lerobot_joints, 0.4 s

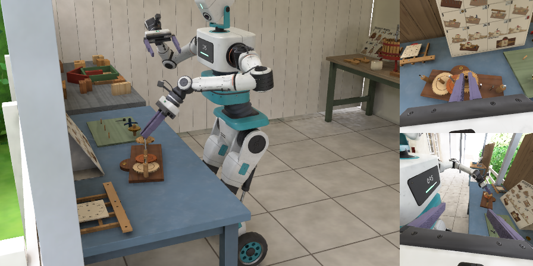R joints 34 53 4 129 -54 83 -22, 305 -124 335, -1 91 -41, 100 -1 -5, 128. L joints 76 79 -85 116 -130 51 51, 558 379 115, 71 1 -71, 1 -100 0, 12. Torso joints 347. Base. Camera 962 2071 784, -33 -87 -36, -93 36 -1
{"right_j1.pos": 33.7, "right_j2.pos": 53.3, "right_j3.pos": 3.6, "right_j4.pos": 129.4, "right_j5.pos": -53.6, "right_j6.pos": 83.3, "right_j7.pos": -21.6, "right_grip.pos": 100, "left_j1.pos": 76.2, "left_j2.pos": 79.1, "left_j3.pos": -84.9, "left_j4.pos": 116.0, "left_j5.pos": -129.8, "left_j6.pos": 50.6, "left_j7.pos": 51.4, "left_grip.pos": 10, "t1.pos": 346.6, "forward.pos": 0.0, "left.pos": 0.0, "turn_left.pos": 0.0}

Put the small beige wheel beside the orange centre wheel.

{"right_j1.pos": 33.7, "right_j2.pos": 53.3, "right_j3.pos": 3.6, "right_j4.pos": 129.3, "right_j5.pos": -53.6, "right_j6.pos": 83.3, "right_j7.pos": -21.6, "right_grip.pos": 100, "left_j1.pos": 74.9, "left_j2.pos": 78.7, "left_j3.pos": -85.4, "left_j4.pos": 115.7, "left_j5.pos": -131.8, "left_j6.pos": 49.4, "left_j7.pos": 52.8, "left_grip.pos": 0, "t1.pos": 346.6, "forward.pos": 0.0, "left.pos": 0.0, "turn_left.pos": 0.0}
